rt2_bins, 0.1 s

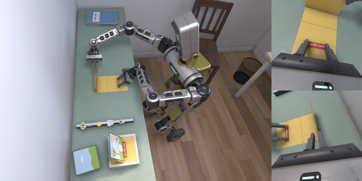R 561 -322 69, 24 67 -71, 94 -35 -2, 14. L 422 -197 20, 68 -22 -70, -31 -95 0, 56. Base. Camera 714 578 1142, -28 -48 -83, -91 42 6

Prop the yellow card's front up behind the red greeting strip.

0 128 129 120 128 128 129 222 128 128 128 128 128 128 126 128 128 128
